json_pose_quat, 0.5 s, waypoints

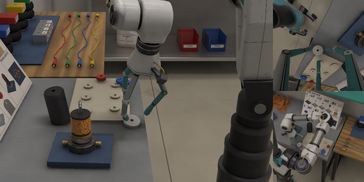R 346 91 52, 17 -19 -97, 98 14 15, 59, tips 0 -36 199, 31 18 200, -31 18 200. Base. Camera 250 1069 606, 8 -89 -45, -99 -10 2
{"arm": {"position": [0.346, 0.091, 0.052], "rotation": [0.131, 0.655, 0.744, -0.016], "gripper": 0.059, "thumb": [0.000, -0.036, 0.199], "index": [0.031, 0.018, 0.200], "middle": [-0.031, 0.018, 0.200]}, "base": [0.000, 0.000, 0.000]}

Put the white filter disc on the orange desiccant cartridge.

{"arm": {"position": [0.350, 0.083, 0.020], "rotation": [0.128, 0.628, 0.767, -0.018], "thumb": [0.000, -0.035, 0.199], "index": [0.030, 0.018, 0.200], "middle": [-0.030, 0.018, 0.200]}}
